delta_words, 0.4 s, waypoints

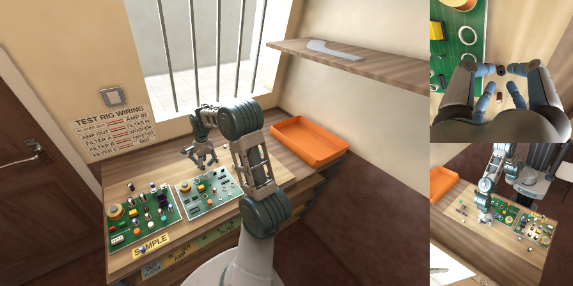R -60 657 605, 0 100 0, 13 0 99, 39, tips 0 -29 157, 29 0 158, 0 29 158, -30 0 157. Base. Camera 714, 0 65 76, 100 0 0

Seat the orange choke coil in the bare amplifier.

R left 1 down 25 near 1 tipaway 0 close 12t500505500i493500500m500493500r505500500 B500500500
